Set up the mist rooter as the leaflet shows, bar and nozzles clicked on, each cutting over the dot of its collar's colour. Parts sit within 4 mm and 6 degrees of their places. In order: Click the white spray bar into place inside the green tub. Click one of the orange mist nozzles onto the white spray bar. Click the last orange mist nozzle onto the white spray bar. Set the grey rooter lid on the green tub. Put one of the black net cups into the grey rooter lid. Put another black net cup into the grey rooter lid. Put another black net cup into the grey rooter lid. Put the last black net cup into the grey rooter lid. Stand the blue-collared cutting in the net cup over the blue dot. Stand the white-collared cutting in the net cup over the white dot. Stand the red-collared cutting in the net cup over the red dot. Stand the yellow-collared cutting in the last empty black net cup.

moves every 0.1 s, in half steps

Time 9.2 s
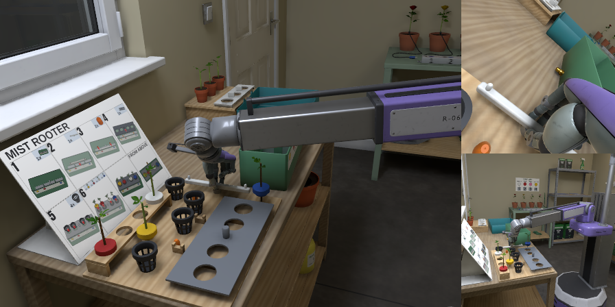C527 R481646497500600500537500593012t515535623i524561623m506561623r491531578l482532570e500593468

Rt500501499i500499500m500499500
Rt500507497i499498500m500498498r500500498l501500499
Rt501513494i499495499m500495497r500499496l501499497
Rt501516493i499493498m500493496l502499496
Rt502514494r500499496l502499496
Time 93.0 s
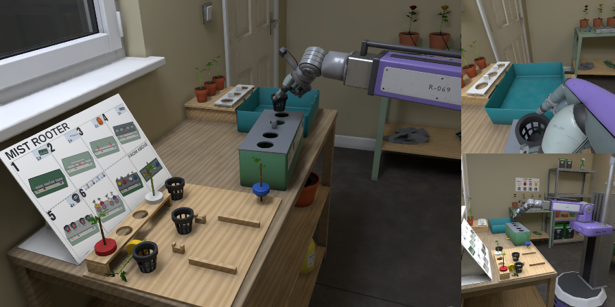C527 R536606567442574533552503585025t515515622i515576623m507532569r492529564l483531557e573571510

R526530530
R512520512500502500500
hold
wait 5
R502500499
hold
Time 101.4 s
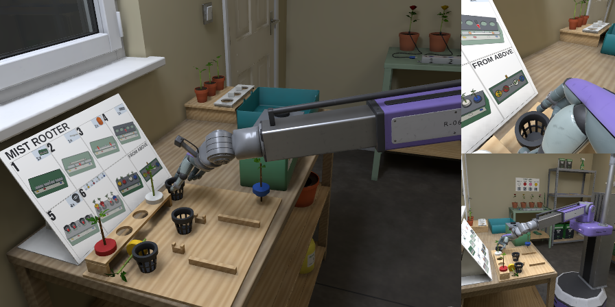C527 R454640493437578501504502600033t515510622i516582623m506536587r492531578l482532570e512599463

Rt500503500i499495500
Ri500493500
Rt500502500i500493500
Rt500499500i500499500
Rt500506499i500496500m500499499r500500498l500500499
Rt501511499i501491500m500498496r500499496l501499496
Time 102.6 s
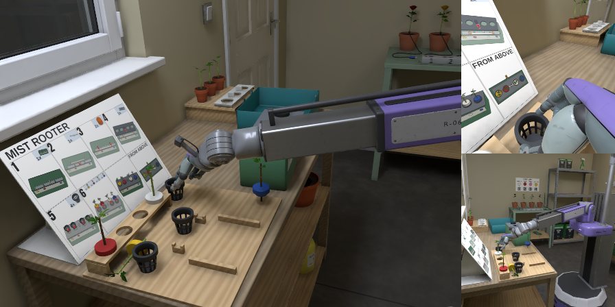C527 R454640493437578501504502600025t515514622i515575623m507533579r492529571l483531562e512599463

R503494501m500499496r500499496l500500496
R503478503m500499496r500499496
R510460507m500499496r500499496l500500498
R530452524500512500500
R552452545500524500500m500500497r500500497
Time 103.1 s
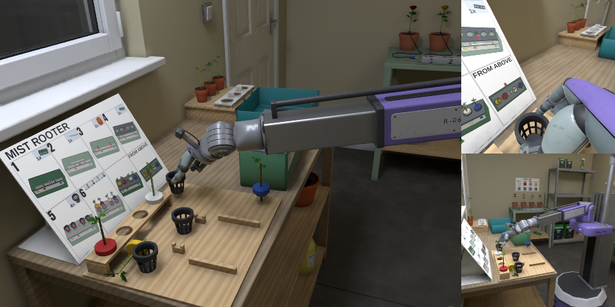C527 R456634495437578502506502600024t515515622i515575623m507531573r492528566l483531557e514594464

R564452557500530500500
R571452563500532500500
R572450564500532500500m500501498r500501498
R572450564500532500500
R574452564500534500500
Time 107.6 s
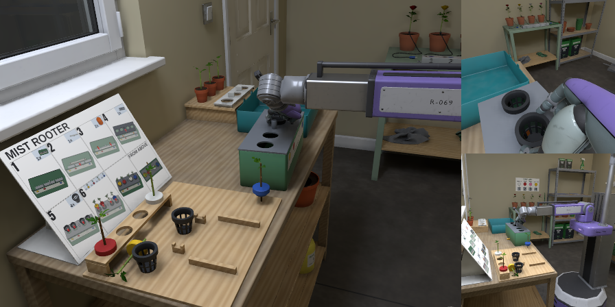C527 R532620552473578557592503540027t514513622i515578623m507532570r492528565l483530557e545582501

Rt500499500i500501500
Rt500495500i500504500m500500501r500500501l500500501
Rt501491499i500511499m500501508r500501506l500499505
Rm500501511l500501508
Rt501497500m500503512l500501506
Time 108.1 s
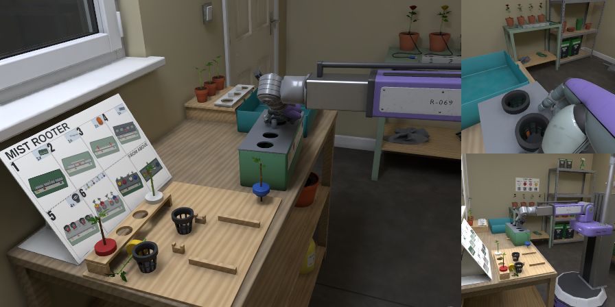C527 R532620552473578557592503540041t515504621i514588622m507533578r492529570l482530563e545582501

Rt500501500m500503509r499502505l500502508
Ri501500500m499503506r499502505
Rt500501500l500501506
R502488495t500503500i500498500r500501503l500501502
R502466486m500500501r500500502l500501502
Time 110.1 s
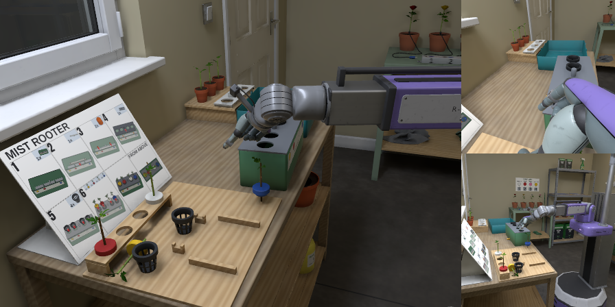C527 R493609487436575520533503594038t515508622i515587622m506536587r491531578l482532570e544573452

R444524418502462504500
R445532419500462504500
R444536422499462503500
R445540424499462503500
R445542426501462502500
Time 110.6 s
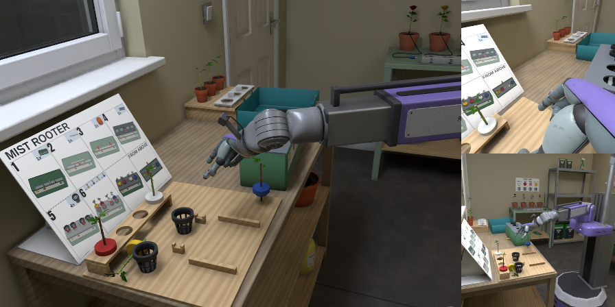C527 R478618466432573499501503600038t515508622i515587622m506536587r491531578l482532570e540581442

R450544432501466502500
R457544447499474503500
R466544467499484503500
R475542483
R484530494
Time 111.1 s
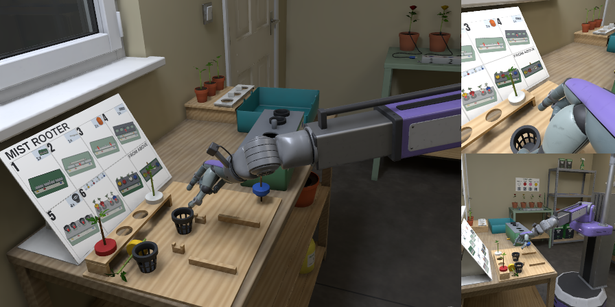C527 R468629455432573489485502599038t515508622i515587622m506536587r491531578l482532570e534591437

R494514501
R501502502
hold
hold
R494512501
R488526499
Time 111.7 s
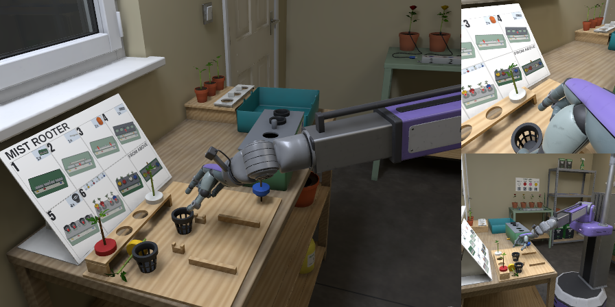C527 R467632455432572488485502599038t515508622i515587622m506536587r491531578l482532570e533594437

R484534498
R486534498498500501500
R488530497
R491522500
R496510500
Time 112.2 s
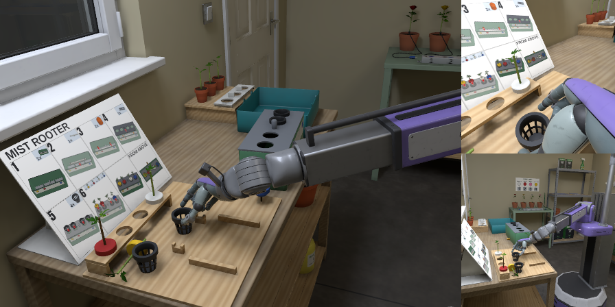C527 R463640454432572488485503599038t515508622i515587622m506536587r491531578l482532570e529601436

hold
hold
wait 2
Rt500499500i500490501
Rt500502500i500487501
hold
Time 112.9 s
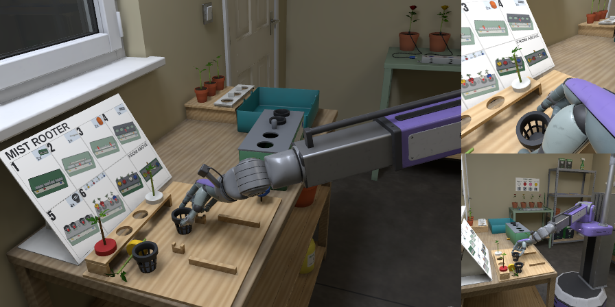C527 R463640454432572488485503599034t515508622i515580623m506536587r491531578l482532570e529602436

Rt500503500i500494500
Ri500495500
Rt501500500i500497500
Rt501505500i501493500m500499498r500499497l501500499
Rt500510499i501489499m500498496r500499496l502499496
Rt500511499i502489499m500498496r500499496
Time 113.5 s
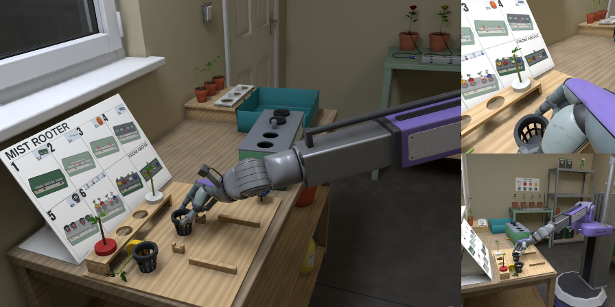C527 R463640454432572488485503599027t516512622i515574623m506535584r491531576l482532568e529601436

Rt500514498i502483498m500498496r500499496l502499496
Rt500514498m501498496r500499496l501499496
Rm501499496r500499496l501499496
Rm500499496r500499496l501499496
Rm500499496r500499496l501500496
R503486503m500499496r500499496
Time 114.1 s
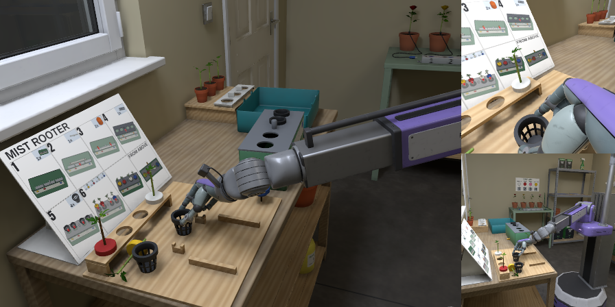C527 R463640454432572488485503599024t515513622i516572623m507533578r492529570l484530561e529601436

R504468505m500499496r500499496l500500498
R516450521500506500500m500499496r500500496l500500498
R534444546500516500500
R547442567500524500500m500500497r500500497l500501499
R554442577500528500500
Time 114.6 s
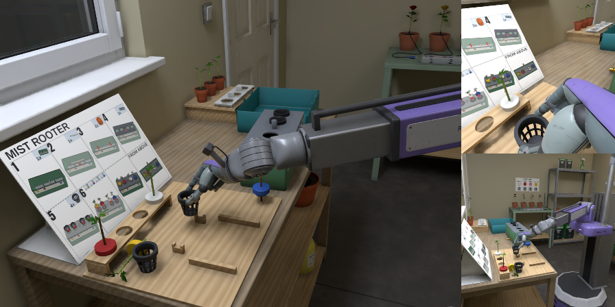C527 R469629462431572494494503600024t515513622i516572623m507531572r492528566l483530557e532592440

R554440579501530502500m500501498r500500497
R554440579501530502500
R555440581500530500500
R557446580500530500500
R560450583500532500500
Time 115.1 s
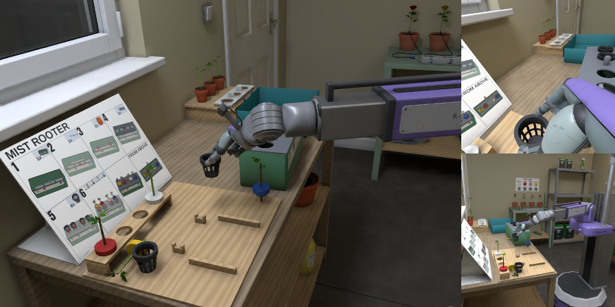C527 R483615483431572511520503598024t515513622i516572623m507532570r492528564l483531556e539580450

R563456584501530502500
R565464583502530499500
R569470583502528499500
R573478581500528500500
R576486582501530502500
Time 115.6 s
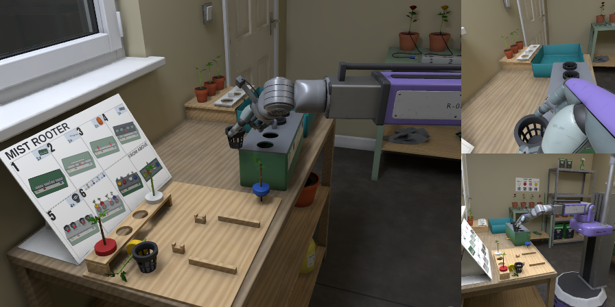C527 R500606504436572528543503590024t515513622i516572623m507532570r492528564l483531556e547573462

R577490580502532499500
R577494580502530499500t502513498
R575500576500528500500
R572506569500528500500
R559514555500524500500
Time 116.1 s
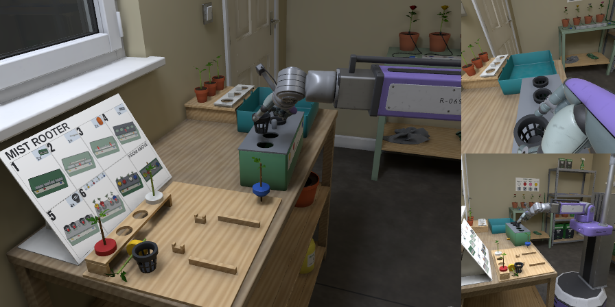C527 R519605524445572543564503577024t516513623i516572623m507532570r492528564l483531556e556572474

R540524537
R521524519
R510514509
R503502503
hold
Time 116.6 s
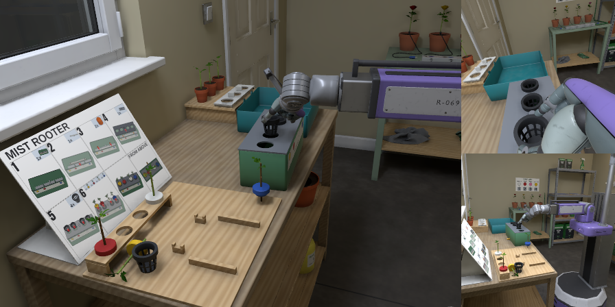C527 R525610529447571546568503573024t516513623i516572623m507532570r492528564l483531556e559576477

hold
R502518499501502497500
R502536499
R500542500
R503538501
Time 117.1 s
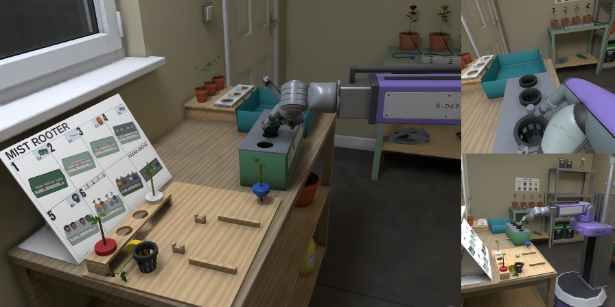C527 R525615528449572547569502572024t516513623i516572623m507532570r492528564l483531556e558581477

R503532501
R503522501
R503510501t500514497
hold
hold
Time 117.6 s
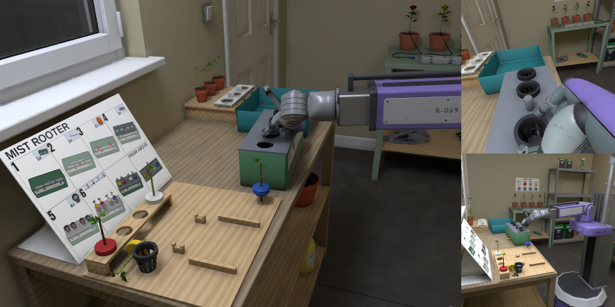C527 R525621528449572547569502572024t516513622i516572623m507532570r492528564l483531556e558585477

hold
R500498500t500506499i500492499r500500499
R500496500t500499500i500499500r500500501
Ri500501500r499500500
R503498501t500499500r500500499
Rt500499500r500500499
Ri501500500
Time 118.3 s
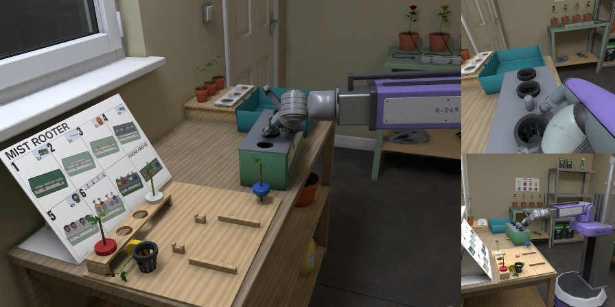C527 R525620528449572547569502572028t516511623i515575623m507532570r492528565l483531557e558585477

Rt500496500i500504500m500500501r500500501
Rt500493499i500510499m500502505r500500504l500500502
Rt500490499i500515499m500501507r499502509l500500509
Rt499492499i500511499m500502509l500499508
Rt499497500m499503508r500501504l500500507
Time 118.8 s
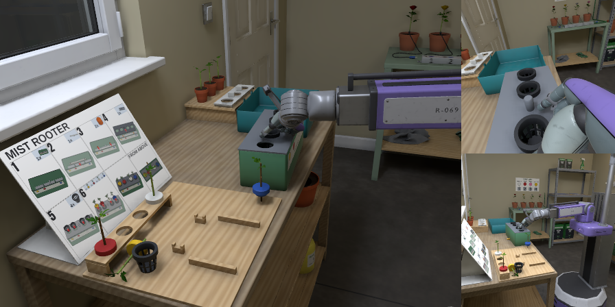C527 R525620528449572547569502572045t516501622i516588622m507534577r491530573l483531563e558585477

Rt499501500i499501500m499502508r500501503l499501506
Rt500503500m499502507r500501503
R504486494i500497500r500501504l500502505
R508464483t500505500
R498452461500496500500i500498500
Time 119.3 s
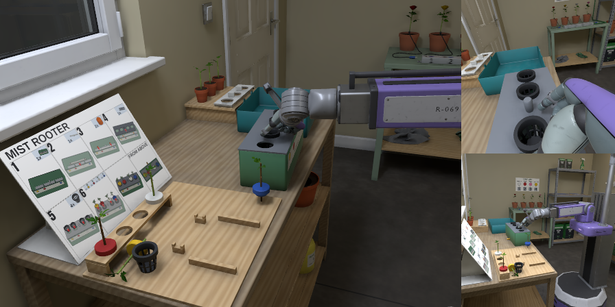C527 R526617527449572547569502572043t515504622i516587622m506536587r492531578l482532570e558582476

R475456434500490500500t500504500
R456470415500486500500t500503500
R446480408500482500500
R441486406501480502500i500499500
R439490407501480502500
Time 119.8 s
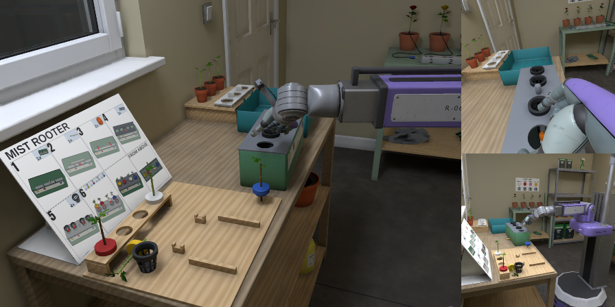C527 R514610506443572541560502580038t515508622i515587622m506537587r492531579l482532570e553576460

R439494407498480501500
R437498406498480501500i500499500
R436502408498480501500i500498500
R436508408498480501500
R436512410498480501500
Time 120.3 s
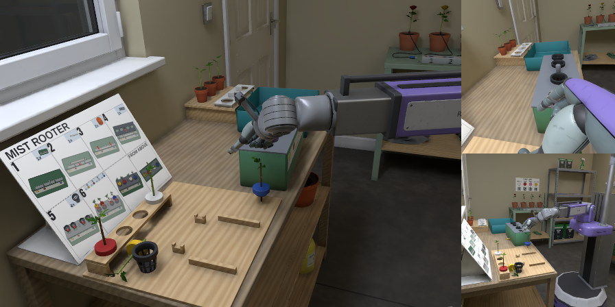C527 R497610481438572530545502589037t515509622i516585622m506537587r492531579l482532570e544576442

R435514411501480502500
R435516411501482502500
R435518411498482501500
R436520410498480501500
R436520410498478501500
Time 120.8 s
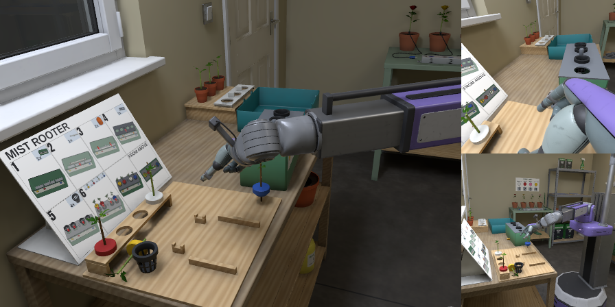C527 R480615458433572520531502595037t515509622i516584622m506537587r492531579l482532570e532580425

R436520410498478501500
R436518410498478501500
R437520412499480503500
R436520410501480502500
R437524416500480500500
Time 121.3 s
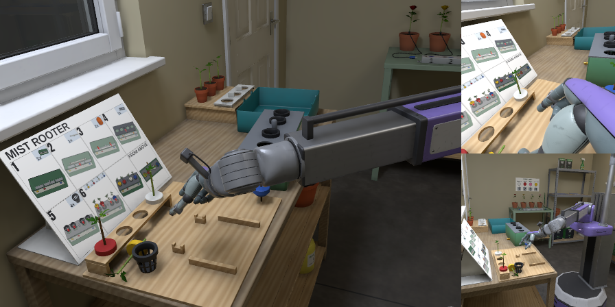C527 R462621434430571508513502599037t515509622i516584622m506537587r492531579l482532570e520586409

R440530428498482501500
R451536447498486501500
R464540472
R480530494
R492514501
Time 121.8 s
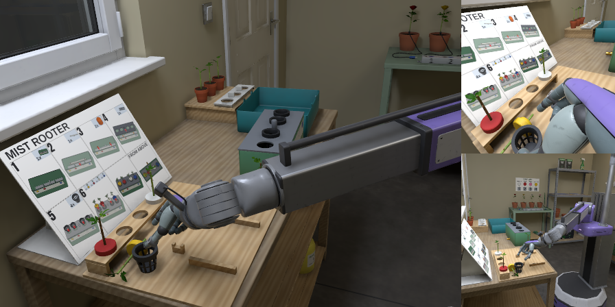C527 R450630422430571502504502600037t515509622i516584622m506537587r492531579l482532570e511593401

R501502502
hold
hold
hold
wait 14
R496512502
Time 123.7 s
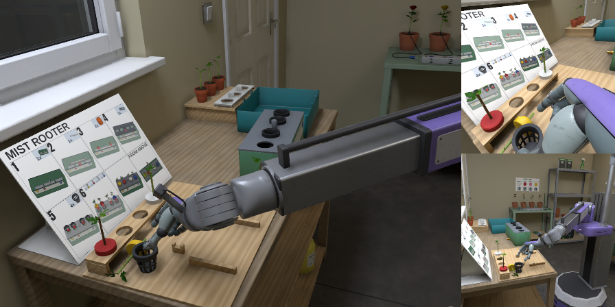C527 R450630422430571501504502600037t515509622i516584622m506537587r492531579l482532570e511594401

R489526500
R485536500
R486534502
R487530501
R492522501
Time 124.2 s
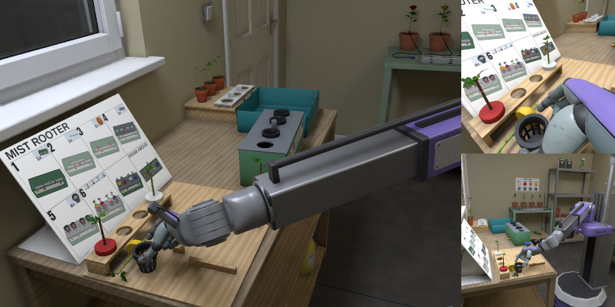C527 R446639422430571501504502600037t515509622i516584622m506537587r492531579l482532570e507601401

R498510501
hold
hold
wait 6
Rt500502500i500491501
Rt500504500i500490501
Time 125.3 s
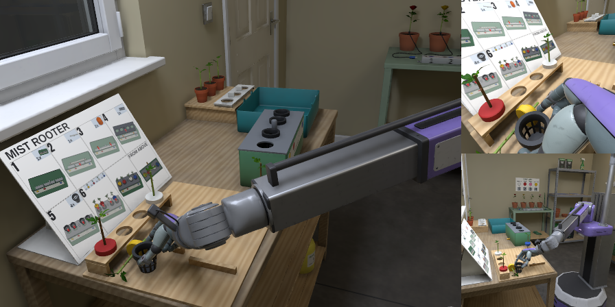C527 R446640422430571501504502600034t515510622i516580623m506537587r492531579l482532570e507603401

hold
Rt500502500i499501500
Rt501503500i500499500m500499499r500500498
Rt500507500i500494500m501498496r500499496l501499497
Rt500510499i501488499l501499496
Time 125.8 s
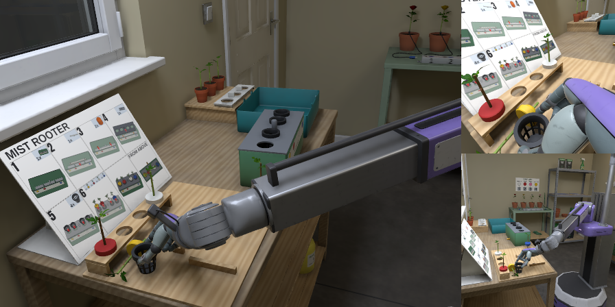C527 R446640422430571501504502600029t515512622i515577623m506535585r492531577l482532569e507603401

Rm501498496r500499496l502499496
Rt500513498i501483498m500498496r500499496l502499496
Rt500517497i501483498m500498496r500499496l501499496
Rm500499496r500499496l501499496
Rm500499496r500499496l501499496
Rm500499496r500499496
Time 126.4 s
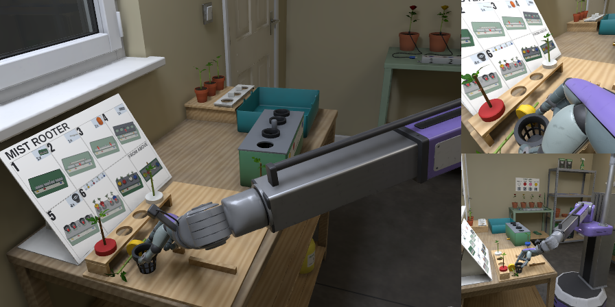C527 R446640422430571501504502600025t515514622i515575623m507533578r492529571l484530562e507603401

R501494502m500499496r500499496l500500498
R504476505m500499496r500499496l500501498
R509456511
R528448538500508500500m500500497r500500496l500501499
R546452565500518500500
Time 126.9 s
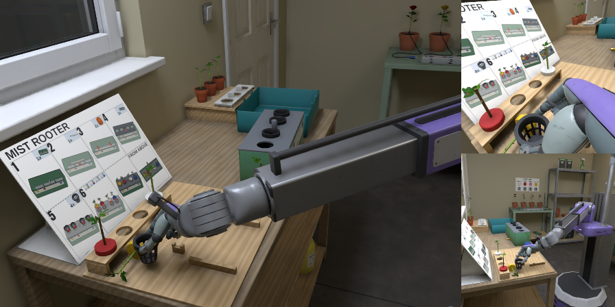C527 R448634425430571502506502600024t515514622i515575623m507532573r492528567l483531558e508597404

R559452583501524502500
R561452589501526502500m500501498r500501497l500500499
R561454589500526500500
R561456589500524500500
R562456591500524500500
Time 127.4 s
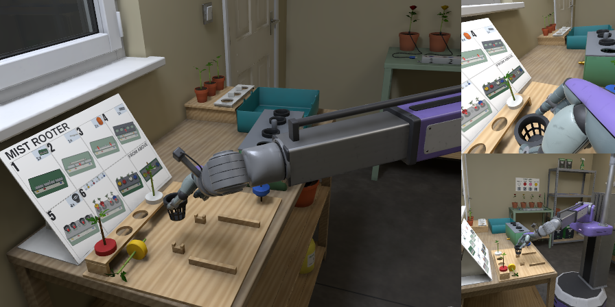C527 R464622447432571517526503596024t515514622i515575623m507533570r492529564l483531556e518587417

R563460588500524500500
R563462588502526499500
R564464590502526499500
R564466592500524500500
R564470592501524502500
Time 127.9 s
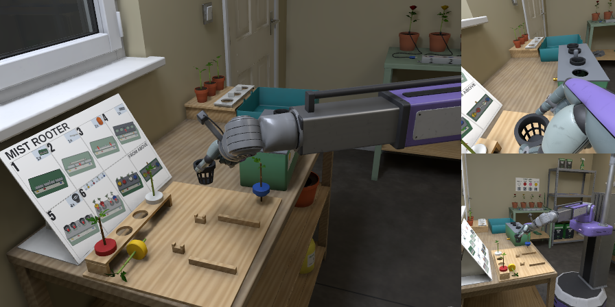C527 R480613470437571530546503589024t515514622i515575623m507533570r493529564l483531556e526579433

R566472591503526501500t499515498r499500499l501500501
R567474593502526499500
R571476591500526500500
R574480590500526500500
R580486583502526499500
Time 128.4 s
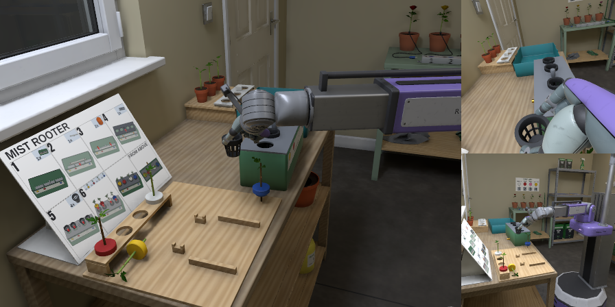C527 R498607493444571543564503577025t513514622i515574623m507533570r492529564l483531556e535574449

R583490579502524499500
R582496571500524500500
R577502565500524500500
R558514547502518499500t502516497i502485498
R535524530
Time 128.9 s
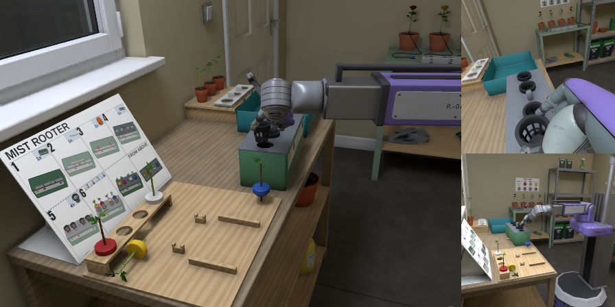C527 R517607510454571553577503564025t513514622i515574623m507533570r492529564l483531556e546574462

R517518514
R507506506
hold
hold
R502518499498502501500
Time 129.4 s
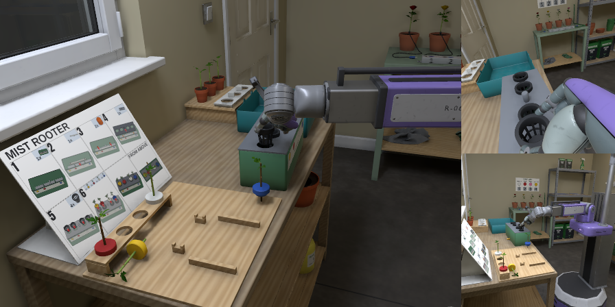C527 R519610512454571554578502563025t513514622i515574623m507533570r492529564l483531556e547577463

R504536498497502503500
R504542500
R504538500
R503530501
R501522502
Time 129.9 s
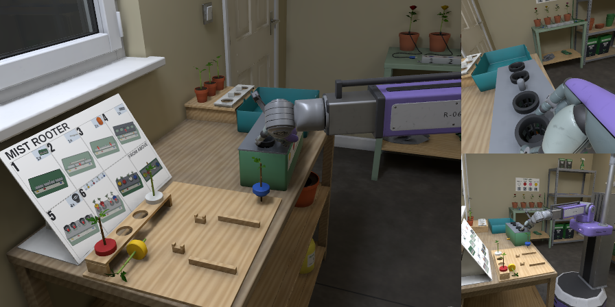C527 R519620511454570554578503562025t513514622i515574623m507533570r492529564l483531556e547584463

R501510502
hold
hold
Rt502512498i501489499r500500499l500500501
R503496501t500504500i500496500l500500501
Rt500499500i500501500r499500500l501500500
